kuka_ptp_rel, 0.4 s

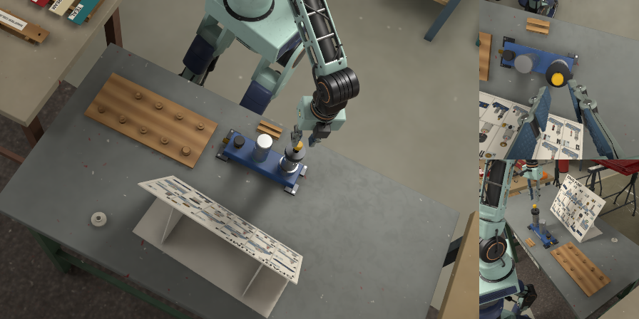R joints -31 26 33 93 -14 69 23, 303 399 248, -4 -4 -100, -69 72 -1, 31. Torso joints 354. Base. Camera 978 559 1495, -38 -18 -91, -64 75 12

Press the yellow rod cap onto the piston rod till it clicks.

PTP_REL {A1 -1.19, A2 1.31, A3 -0.10, A4 -6.12, A5 -0.23, A6 4.79, A7 -0.21}
